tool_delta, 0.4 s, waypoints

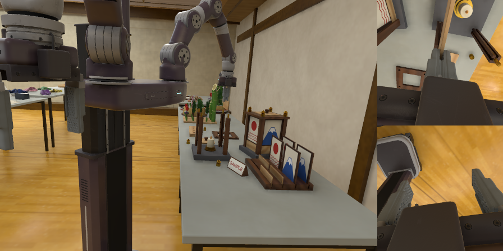R -207 93 329, 0 100 0, -44 0 -90, 94. L 213 129 1291, 0 100 0, -100 0 -5, 4. Base. Camera 443, 1 22 98, 100 -5 0

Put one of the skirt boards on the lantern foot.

R500500500 L515501503500500501496 B500500500
